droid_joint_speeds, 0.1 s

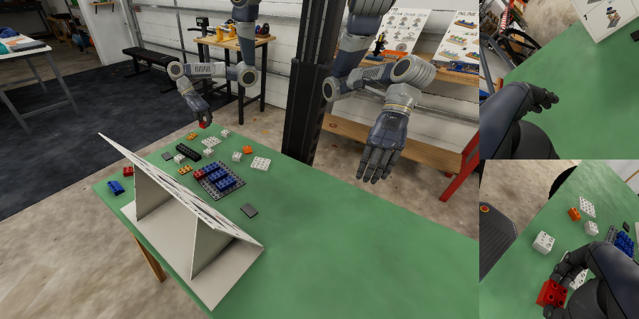R joints 89 5 -52 90 35 -115 -120, 286 -291 52, 0 0 -100, -2 100 0, 26, tips 15 26 124, 24 66 125, 6 67 125, -10 41 57, -22 41 52. L joints 24 -13 31 125 33 -86 -41, 289 370 165, 0 0 -100, -99 -11 0, 96, tips 15 12 123, 21 -106 124, 4 -106 125, -13 -107 122, -28 -104 102. Torso joints 661. Base. Camera 855 416 563, -58 -51 -63, -65 76 -2

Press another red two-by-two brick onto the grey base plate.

[-0.31, -0.11, -0.11, 0.21, 0.11, 0.17, 0.58, 0.89, 0.000, 0.000, 0.000, 0.000, 0.000, 0.000, 0.000, 0.000, 0.000, 0.000, 0.000, 0.000, 0.000, 0.000, 0.000, 0.00, 0.00, 0.00, 0.00, 0.00, 0.00, 0.00, 0.00, 0.000, 0.000, 0.000, 0.000, 0.000, 0.000, 0.000, 0.000, 0.000, 0.000, 0.000, 0.000, 0.000, 0.000, 0.000, 0.000, 0.000, 0.000, 0.00]
